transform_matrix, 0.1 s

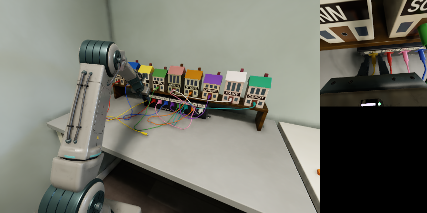R 729 23 65, 58 -15 -80, -24 -97 0, 24. Base. Camera -112 -253 430, 88 19 -43, 21 -98 1
matrix: 0.776 -0.241 0.583 0.729 -0.192 -0.971 -0.146 0.023 0.601 0.001 -0.799 0.065; gripper: 0.024
base: 0.000 0.000 0.000

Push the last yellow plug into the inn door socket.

matrix: 0.777 -0.242 0.582 0.728 -0.192 -0.970 -0.147 0.023 0.600 0.002 -0.800 0.067
